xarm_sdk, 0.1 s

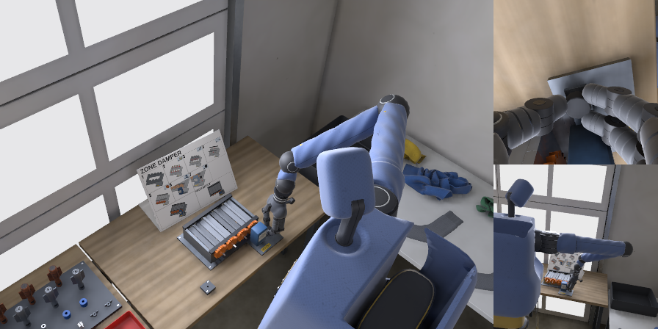R 503 -398 37, 7 16 -98, -91 41 0, 14, tips 0 -20 175, 15 16 176, -15 17 177. Base. Camera -164 689 1736, 42 -55 -72, -76 -64 5
arm.set_servo_cartesian([503.4, -398.1, 37.4, 179.8, 10.3, -114.5])
arm.set_gripper_position(77)
arm.move_thumb(0.0, -19.6, 174.9)
arm.move_index(15.2, 16.0, 176.3)
arm.move_middle(-15.2, 17.3, 176.7)
base.move(0.0, 0.0, 0.0)

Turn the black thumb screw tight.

arm.set_servo_cartesian([503.9, -397.8, 37.8, 180.0, 10.5, -114.7])
arm.set_gripper_position(0)
arm.move_thumb(0.0, 3.6, 164.0)
arm.move_index(15.2, 0.6, 170.3)
arm.move_middle(-15.2, 0.0, 169.7)
